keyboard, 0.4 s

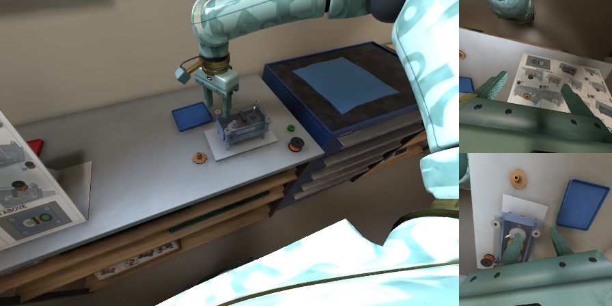R -33 339 396, 0 100 0, -76 0 65, 56. L -422 173 88, 1 100 0, -94 1 -35, 110. Base. Head -21 55. Camera 1278, 0 82 57, 100 0 0

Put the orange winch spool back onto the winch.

R> d89 r38 s18 q38
